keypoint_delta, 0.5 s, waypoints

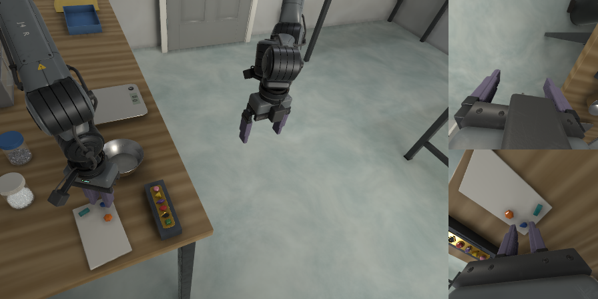R -219 617 367, 0 100 0, -99 0 16, 26. L 161 531 549, 0 100 0, -91 0 -42, 94. Camera 654, 9 74 67, 99 -12 0

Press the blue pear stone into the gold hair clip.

R499512500500499499500499500 L500499500
